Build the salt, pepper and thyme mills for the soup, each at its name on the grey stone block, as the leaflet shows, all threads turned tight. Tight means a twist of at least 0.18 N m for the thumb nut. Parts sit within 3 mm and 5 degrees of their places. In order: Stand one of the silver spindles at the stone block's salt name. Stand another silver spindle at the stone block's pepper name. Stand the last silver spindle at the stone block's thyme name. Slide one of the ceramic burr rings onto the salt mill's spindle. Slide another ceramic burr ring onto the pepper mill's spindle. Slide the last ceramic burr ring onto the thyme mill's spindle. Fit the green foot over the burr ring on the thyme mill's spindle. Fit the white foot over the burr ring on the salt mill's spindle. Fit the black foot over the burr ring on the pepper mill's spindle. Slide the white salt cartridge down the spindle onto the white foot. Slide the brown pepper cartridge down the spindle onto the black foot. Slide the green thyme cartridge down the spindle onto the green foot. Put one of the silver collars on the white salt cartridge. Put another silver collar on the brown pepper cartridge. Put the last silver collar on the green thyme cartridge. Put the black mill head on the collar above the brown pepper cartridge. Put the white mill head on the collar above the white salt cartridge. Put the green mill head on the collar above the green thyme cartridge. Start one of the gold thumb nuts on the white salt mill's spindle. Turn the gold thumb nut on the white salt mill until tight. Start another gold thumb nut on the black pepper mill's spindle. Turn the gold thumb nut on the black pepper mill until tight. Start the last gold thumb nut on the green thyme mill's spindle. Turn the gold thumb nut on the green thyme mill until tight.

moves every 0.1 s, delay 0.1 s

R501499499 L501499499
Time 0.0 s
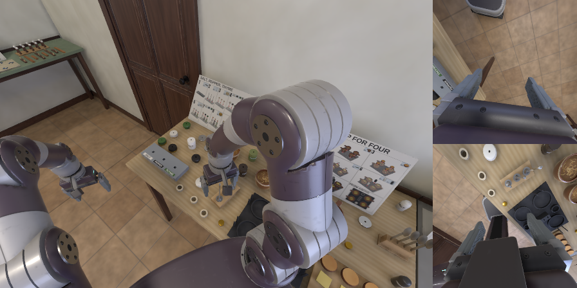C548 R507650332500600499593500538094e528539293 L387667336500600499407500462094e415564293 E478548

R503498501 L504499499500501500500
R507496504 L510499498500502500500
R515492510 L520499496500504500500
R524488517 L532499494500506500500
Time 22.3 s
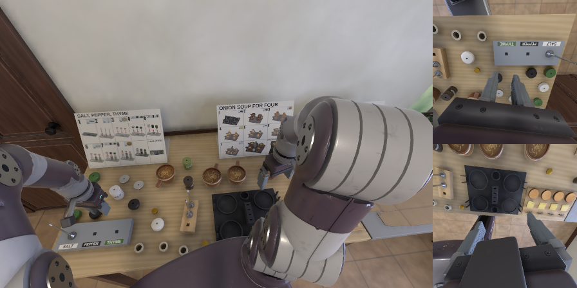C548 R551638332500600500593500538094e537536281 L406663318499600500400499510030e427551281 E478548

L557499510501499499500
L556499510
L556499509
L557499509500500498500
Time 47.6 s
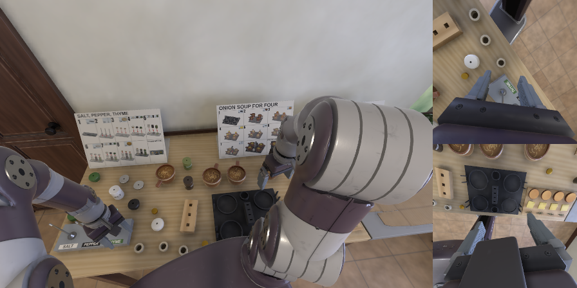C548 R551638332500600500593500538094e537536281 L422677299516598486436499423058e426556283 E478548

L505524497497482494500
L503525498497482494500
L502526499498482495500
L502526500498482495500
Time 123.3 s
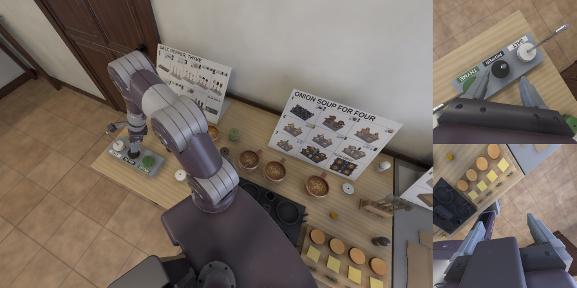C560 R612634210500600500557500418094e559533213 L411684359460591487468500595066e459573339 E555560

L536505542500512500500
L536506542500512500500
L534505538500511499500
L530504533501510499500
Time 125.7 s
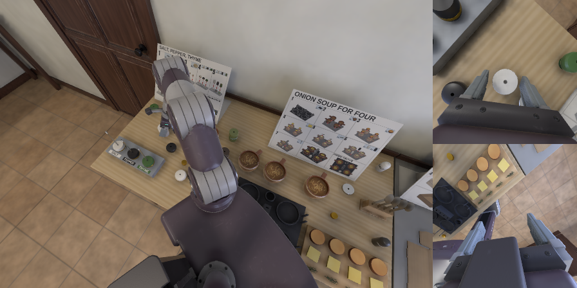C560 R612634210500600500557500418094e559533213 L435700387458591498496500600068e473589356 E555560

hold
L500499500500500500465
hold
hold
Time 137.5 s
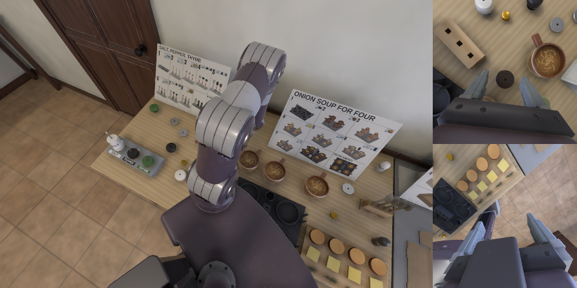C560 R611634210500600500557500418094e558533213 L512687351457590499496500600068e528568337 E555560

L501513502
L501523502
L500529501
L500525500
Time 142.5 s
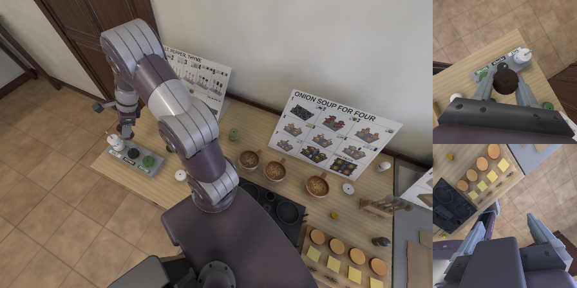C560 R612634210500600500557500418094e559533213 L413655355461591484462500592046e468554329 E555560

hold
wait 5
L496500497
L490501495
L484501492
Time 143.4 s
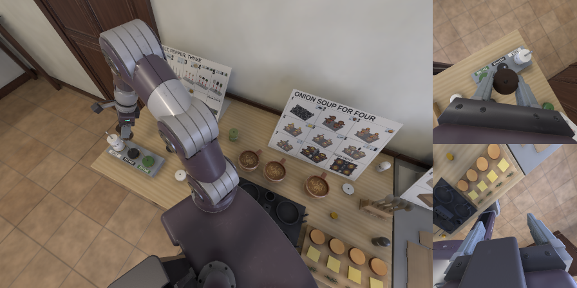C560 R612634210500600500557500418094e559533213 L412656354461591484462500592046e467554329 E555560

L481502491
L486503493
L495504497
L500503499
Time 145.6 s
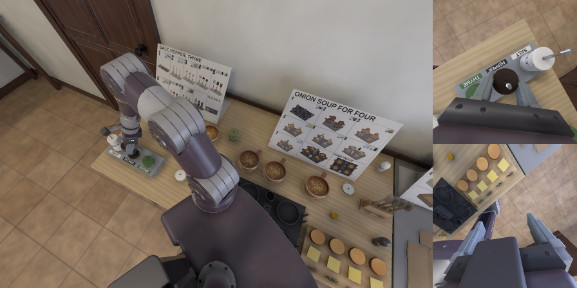C560 R612634210500600500557500418094e559533213 L405686352461591484462500592046e455574335 E555560

L501504499
hold
hold
hold
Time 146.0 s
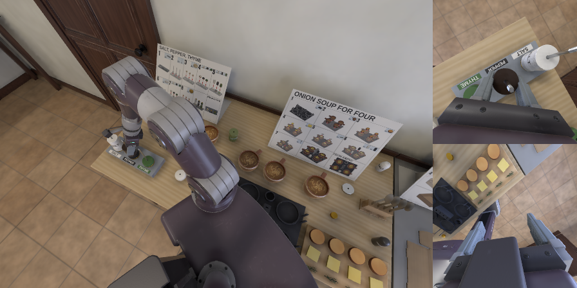C560 R611634210500600500557500418094e559533213 L405687352461590484462500592046e454576336 E555560

L500499500
hold
hold
hold
hold
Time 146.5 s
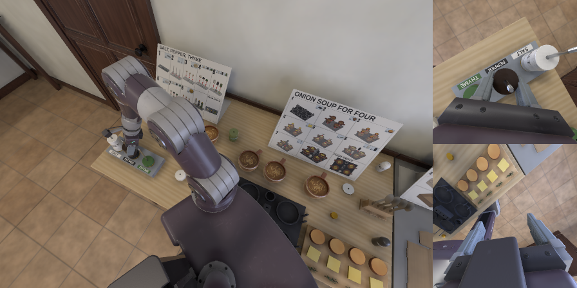C560 R612634210500600500557500418094e559533213 L405687352461591484462500592047e454576336 E555560

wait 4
L501499499500500500513
hold
hold
L501499500
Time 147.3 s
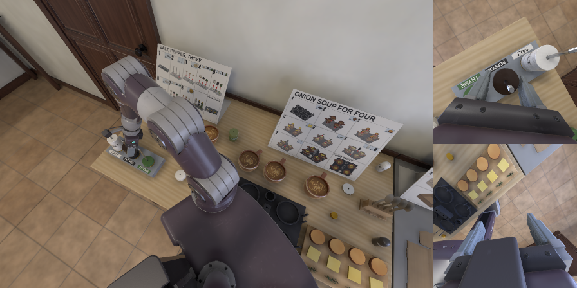C560 R612634210500600500557500418094e559533213 L405687352461591484462500592060e454576336 E555560

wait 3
L501494499
L502487499
L504473500500501500500
L508464503500502500500
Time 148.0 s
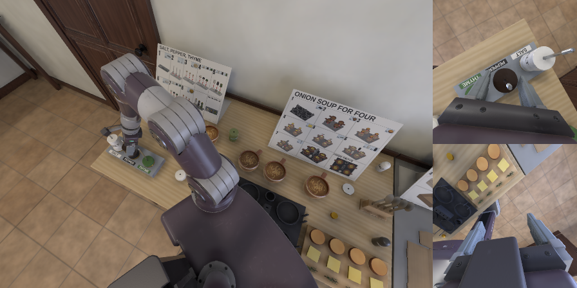C560 R612634210500600500557500418094e559533213 L406684352461591484462500593060e455574335 E555560

L521466511500504500500
L536476519500507500509
L545487524500509500500
L549495526500510499500
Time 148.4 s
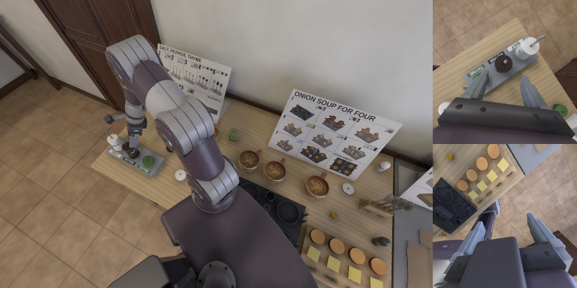C560 R612634210500600500557500418094e559533213 L416671358459590488470499595068e463563334 E555560

L549500527499511499500
L549500526500511499500
L550500526500511499500
L550500526500511499500
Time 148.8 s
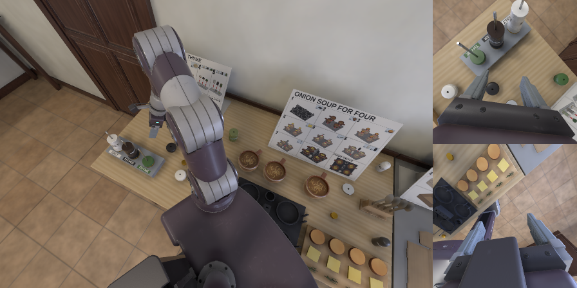C560 R612634210500600500557500418094e559533213 L436671369458590494485500599069e475561339 E555560

L551501525500511499500
L551502523500511499500
L552504518500511499500
L554506513500511499500
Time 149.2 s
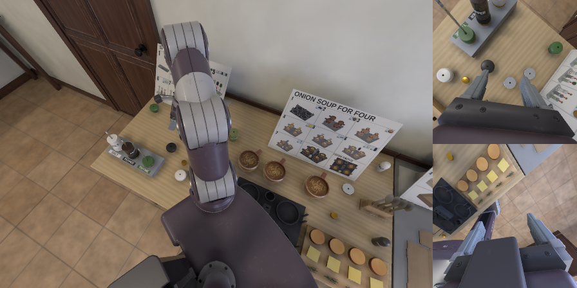C560 R611634210500600500557500418094e558533213 L457671379457590500501500600069e488560343 E555560

L555509507500511499500
L555511502500511499500
L554512498500511499500
L554512496501511499500
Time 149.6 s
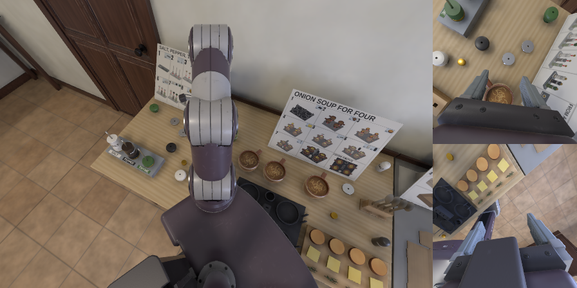C560 R611634210500600500557500418094e558533213 L479675382458590507516501599069e501562345 E555560

L554513496500511499500
L554513496500511499500
L554513496500511499500
L554513496500511499500
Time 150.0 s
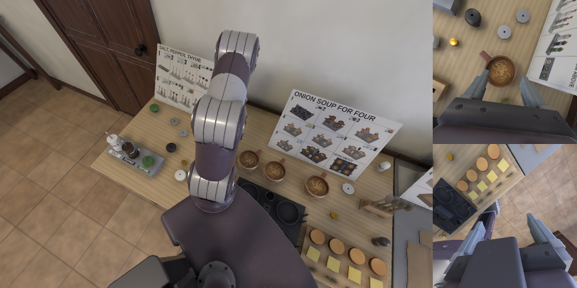C560 R611634210500600500557500418094e558533213 L501681380459590514532500595069e515565345 E555560

L550512496500510499500
L544511497500509499500
L533508498500506499500
L521505498500504499500
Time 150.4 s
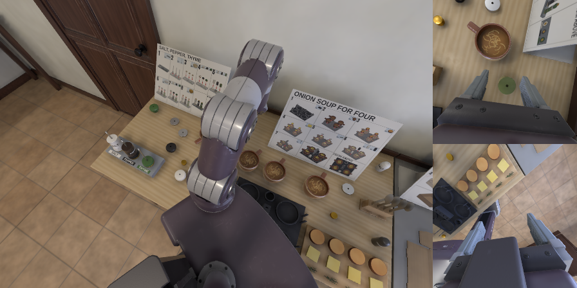C560 R611634210500600500557500418094e558533213 L521686379461590519544500590069e528570343 E555560

L509502498
L502500499
hold
hold
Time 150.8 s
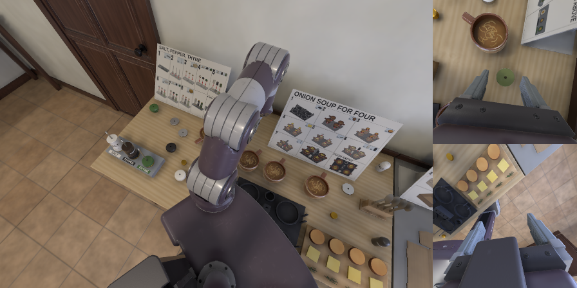C560 R611634210500600500557500418094e558533213 L525686379462591520546500589069e532572343 E555560

hold
hold
L498500500
hold
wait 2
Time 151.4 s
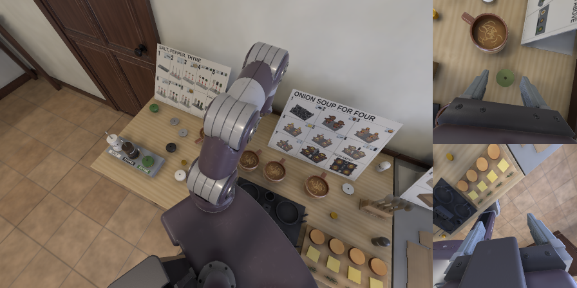C560 R611634210500600500557500418094e558533213 L524687379463591520546500589069e531572343 E555560

hold
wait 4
L500505501
L500513502
L500524502
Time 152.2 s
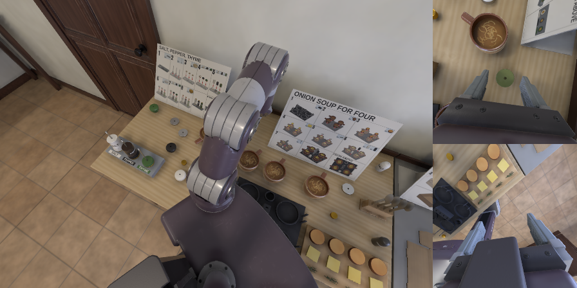C560 R611634210500600500557500418094e558533213 L525687379463591520546500589069e532572343 E555560

L500530501
L500526500
L500518499
L500509499
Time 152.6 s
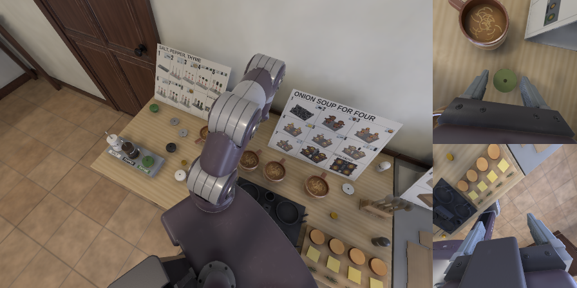C560 R611634210500600500557500418094e558533213 L524699380462591519546500589069e533582347 E555560

hold
hold
L499499499500500500465
hold
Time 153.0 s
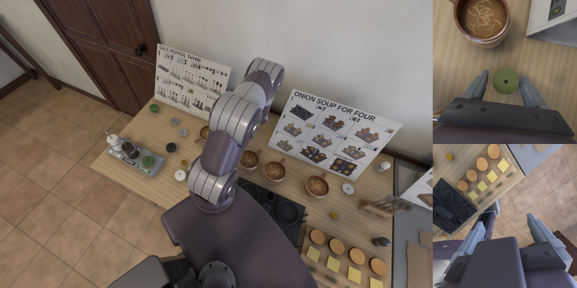C560 R611634210500600500557500418094e558533213 L525701380463591520546500589069e534584347 E555560

hold
hold
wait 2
L500493500
L500484500
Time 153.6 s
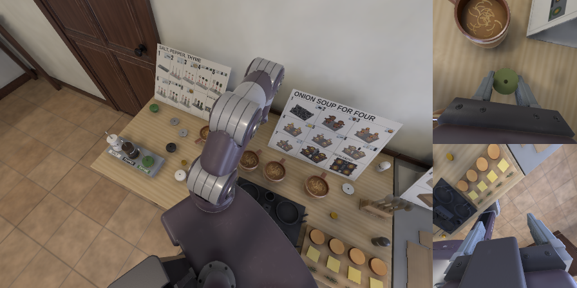C560 R611634210500600500557500418094e558533213 L525701380462591520546500589045e534584347 E555560

L499470499
L498458499
L491451496500498500500
L482451492500496500500
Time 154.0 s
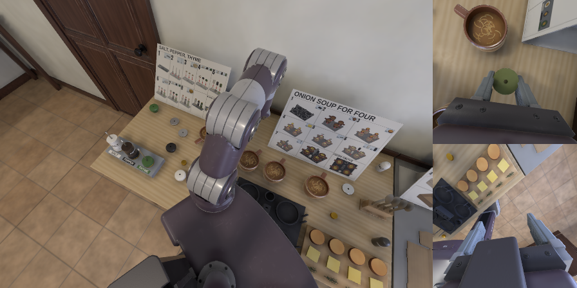C560 R611634210500600500557500418094e558533213 L524690380463591520547500588045e532574344 E555560

L469459487499493501500
L457470483499491501500
L450480481499489501500
L448485479500488501500
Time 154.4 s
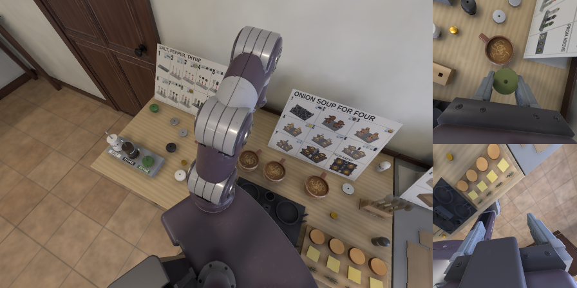C560 R611634210500600500557500418094e558533213 L513673375461591517539500592045e522559337 E555560

L447488479500488501500
L447488478500488501500
L447488478500488501500
L447488478500489501500
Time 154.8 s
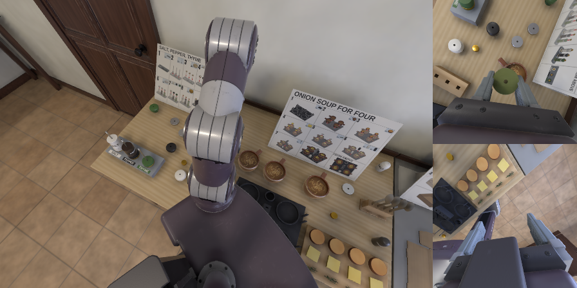C560 R611634210500600500557500418094e558533213 L491668367459591510523500597045e509553332 E555560

L447488478499489501500
L447487478499488501500
L448487479500488501500
L448488479500488501500
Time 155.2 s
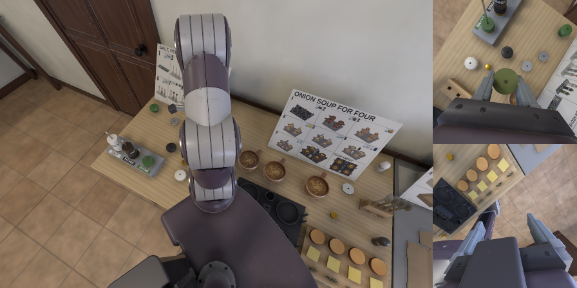C560 R611634210500600500557500418094e559533213 L469663358459591503507500600045e497549327 E555560

L448488478500488502500
L448488478500489502500
L451488480500489501500
L457489482499490501500
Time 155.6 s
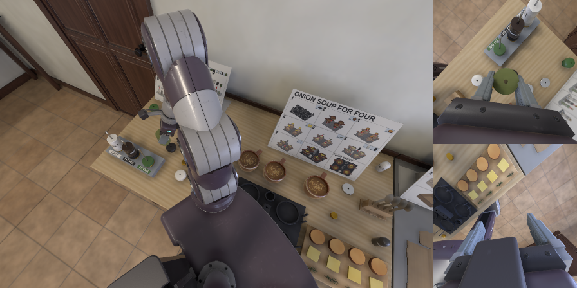C560 R612634210500600500557500418094e559533213 L447659349459591496490500600045e486546321 E555560

L468491487499493501500
L480494491500496501500
L491497496500498501500
L498498499500499501500
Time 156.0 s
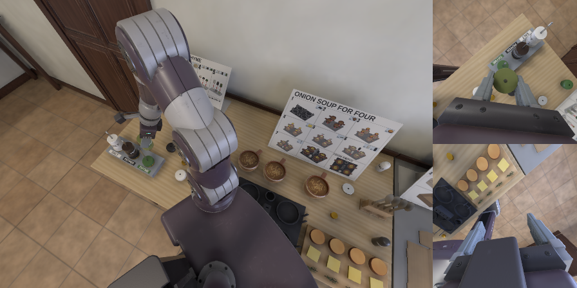C560 R612634210500600500557500418094e559533213 L434656344460591491480500598045e480545319 E555560

hold
hold
hold
hold
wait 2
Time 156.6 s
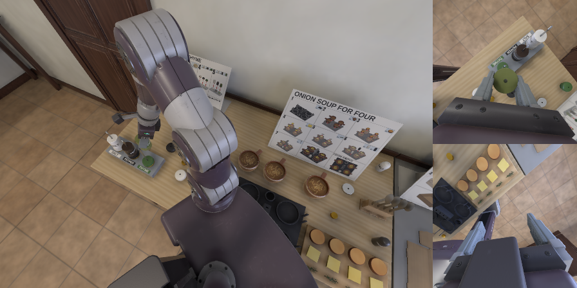C560 R612634210500600500557500418094e559533213 L433655344459591491479500598045e480545319 E555560

hold
L501499500
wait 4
L496499498
L490499497
L483499495
L480499495
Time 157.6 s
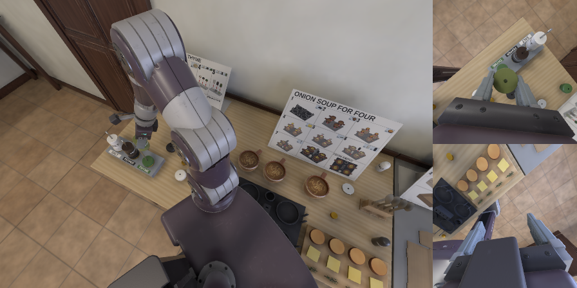C560 R612634210500600500557500418094e559533213 L430655343459591491479500598045e478545319 E555560

L485501496
L493502498
L499503499
L502504500
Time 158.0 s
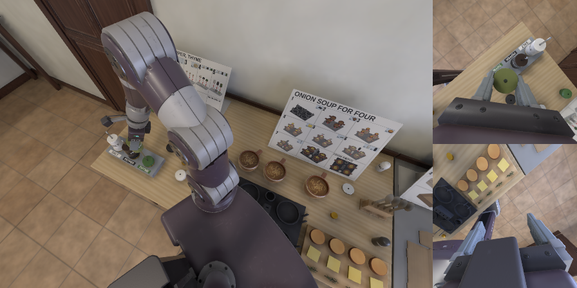C560 R612634210500600500557500418094e559533213 L425656342459591491479500598045e475547319 E555560

L502504500
L501503500
hold
hold
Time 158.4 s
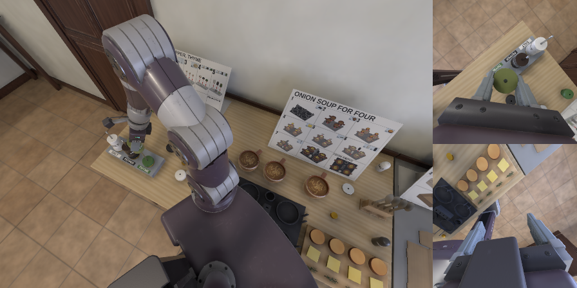C560 R612634210500600500557500418094e559533213 L425658342459591491479500598045e474548320 E555560

hold
L501505499
L501512499
L501523500
L502533500
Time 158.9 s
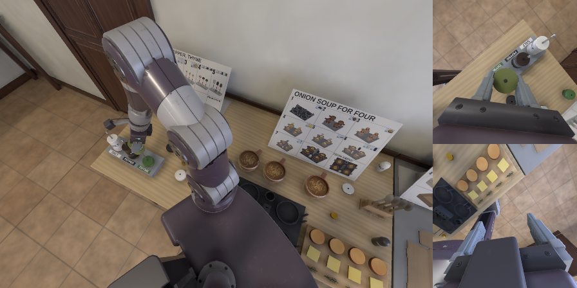C560 R612634210500600500557500418094e559533213 L424661342459591491479500598045e473550321 E555560

L500539500
L500538500
L501534499
L502529499
